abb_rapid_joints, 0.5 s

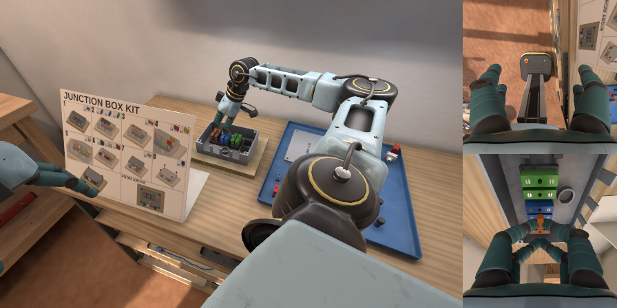R joints 96 100 -99 93 -84 68 72, 424 -556 96, 32 9 -94, -18 98 3, 2, tips 18 -8 130, 19 10 130, -19 5 130, -19 -4 129. L joints 114 7 -89 84 -67 96 -11, 409 -53 266, 0 0 -100, 0 -100 0, 112, tips 19 66 131, 19 -66 131, -19 -66 131, -19 66 131. Torso joints 693. Base. Head -59 45. Camera 95 -73 546, 36 -60 -71, -86 -51 0
T_ROB_R: MoveAbsJ [95.8,99.8,-99.2,93.2,-83.5,68.2,71.7], vmax, fine, tool0;
T_ROB_R: g_MoveTo 1.7;
T_ROB_R: Set_thumb [18.5,-8.0,129.5];
T_ROB_R: Set_index [18.6,9.9,130.2];
T_ROB_R: Set_middle [-18.6,4.6,129.6];
T_ROB_R: Set_ring [-18.6,-4.5,129.3];
T_ROB_L: MoveAbsJ [113.8,6.5,-88.9,83.7,-66.8,96.2,-11.3], vmax, fine, tool0;
T_ROB_L: g_MoveTo 111.7;
T_ROB_L: Set_thumb [18.6,66.1,131.0];
T_ROB_L: Set_index [18.6,-66.1,131.1];
T_ROB_L: Set_middle [-18.6,-66.1,131.0];
T_ROB_L: Set_ring [-18.6,66.1,131.0];
Set_torso [693.1];
Set_base [0.0,0.0,0.0];
Set_head [-59.1,45.1];

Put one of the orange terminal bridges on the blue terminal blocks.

T_ROB_R: MoveAbsJ [94.6,99.1,-100.4,91.9,-82.4,66.5,70.9], vmax, fine, tool0;
T_ROB_R: g_MoveTo 0.0;
T_ROB_R: Set_thumb [18.5,20.1,111.5];
T_ROB_R: Set_index [18.6,-32.5,93.8];
T_ROB_R: Set_middle [-18.6,-34.4,94.1];
T_ROB_R: Set_ring [-18.6,33.5,94.0];
T_ROB_L: MoveAbsJ [113.8,6.5,-88.9,83.6,-66.8,96.2,-11.3], vmax, fine, tool0;
